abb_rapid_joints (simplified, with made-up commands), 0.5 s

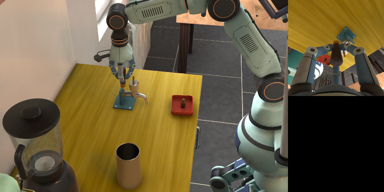R joints -9 20 77 -2 74 89, 517 83 1085, -1 0 -100, 19 -98 0, 17, tips 0 -15 146, 14 9 146, -15 9 146. Torso joints 243. Base. Camera 170 1170 1906, 18 -76 -63, -97 -22 -1
MoveAbsJ [-9.5,20.0,76.9,-1.8,74.5,88.6], v10, fine, tool0;
g_MoveTo 17.0;
Set_thumb [0.0,-15.4,145.6];
Set_index [14.2,8.7,146.2];
Set_middle [-14.8,9.1,146.1];
Set_torso [243.3];
Set_base [0.0,0.0,0.0];

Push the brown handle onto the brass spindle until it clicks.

MoveAbsJ [-2.1,14.8,82.3,-0.7,74.4,86.3], v150, fine, tool0;
g_MoveTo 27.2;
Set_thumb [0.0,13.5,126.7];
Set_index [-21.8,-12.3,115.2];
Set_middle [21.2,-11.9,115.1];
Set_base [-0.2,0.0,0.0];
